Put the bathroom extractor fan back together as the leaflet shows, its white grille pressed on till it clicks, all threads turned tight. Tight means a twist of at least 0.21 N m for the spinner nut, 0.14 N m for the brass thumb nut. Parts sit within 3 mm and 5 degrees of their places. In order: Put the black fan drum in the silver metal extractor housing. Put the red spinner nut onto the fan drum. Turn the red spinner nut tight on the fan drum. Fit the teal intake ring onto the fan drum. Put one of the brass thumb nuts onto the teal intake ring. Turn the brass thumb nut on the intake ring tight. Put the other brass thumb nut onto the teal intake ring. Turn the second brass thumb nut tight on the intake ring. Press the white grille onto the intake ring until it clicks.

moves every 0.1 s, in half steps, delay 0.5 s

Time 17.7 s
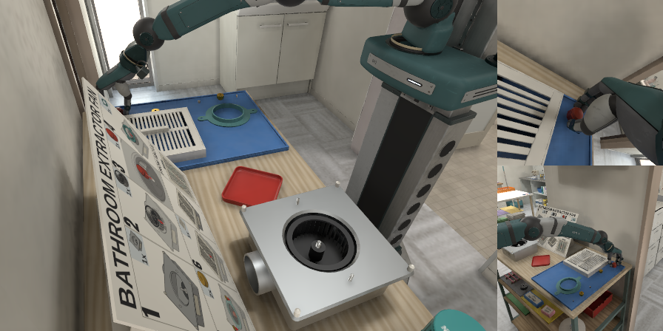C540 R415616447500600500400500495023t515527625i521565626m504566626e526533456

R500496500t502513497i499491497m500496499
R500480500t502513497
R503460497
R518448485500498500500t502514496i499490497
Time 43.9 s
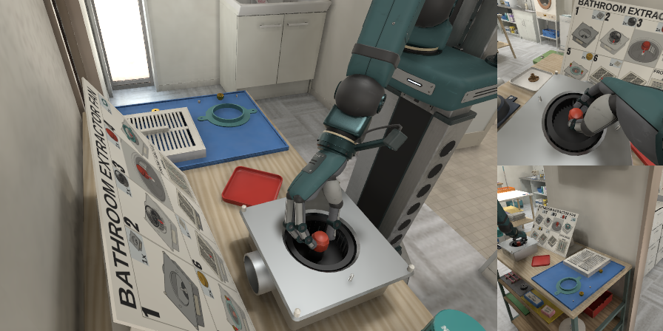C540 R534603332523583450404511473021t514528624i521564625m504564624e575483408

R502498499508492506500t500499500i500501500m500501500
R501498496517476513500t500497500i500503500m500504500
R502498493527460524500t500496499i500505499m500506500
R503496490538438537500i500504500m500504500
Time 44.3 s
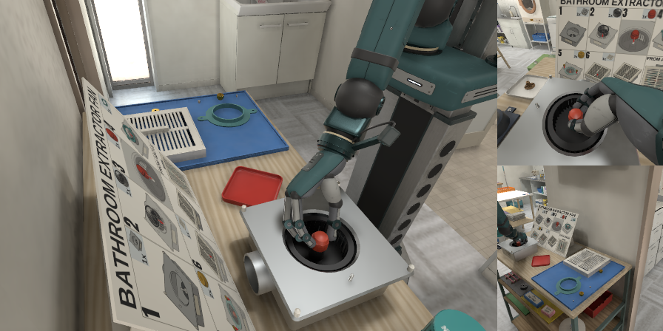C540 R534603332523580444403513479021t514527624i522563625m504563624e575483407

R504496488546420548500i500503500m500502500
R509496489544412553500t501500500i500502500m500502500
R510498492541410556500m500502500
R513500494534408560500m500501501
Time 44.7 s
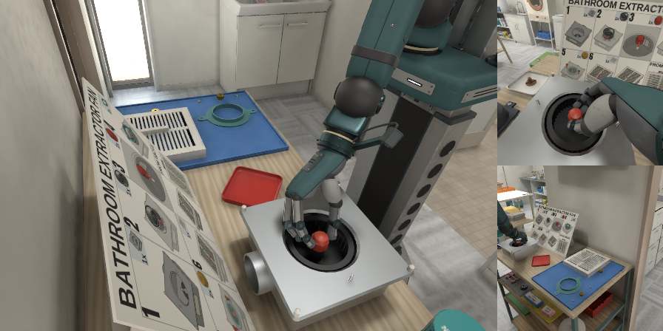C540 R534602332523585452405509471025t514525625i522565625m504565624e575483408

R514500497527410565500
R513502502518416570500
R514502504511422575500
R513504506504434573500
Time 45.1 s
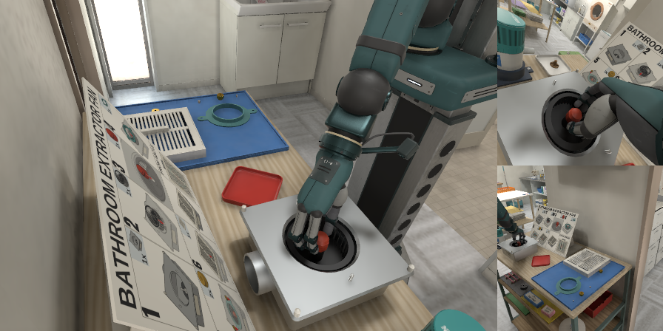C540 R534603332507599491434498425032t514522624i522570625m504569624e577482407

R510504505500450561500m500501500
R503502503500474536500
hold
hold
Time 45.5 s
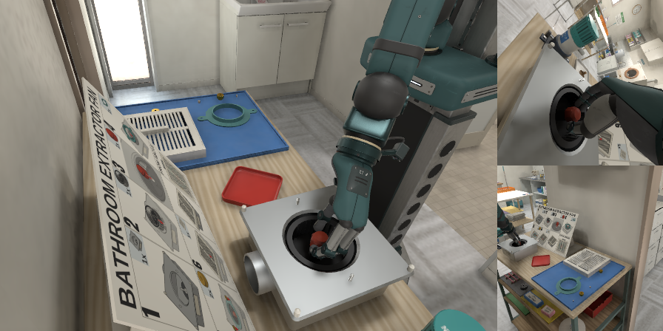C540 R535602332459591501497500400033t515522624i522570625m504570625e580482405

hold
hold
hold
hold
